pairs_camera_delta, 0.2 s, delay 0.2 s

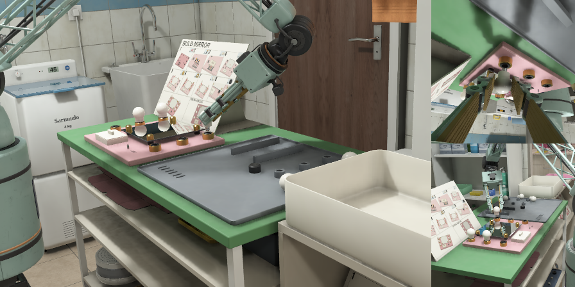R -11 -83 1528, -64 56 52, -45 27 -85, 37. Base. Camera 430, -7 -96 -27

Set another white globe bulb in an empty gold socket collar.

position x=+0 y=+5 z=+1 grip=-9 | base forward=+0 left=+0 turn_left=+0.0
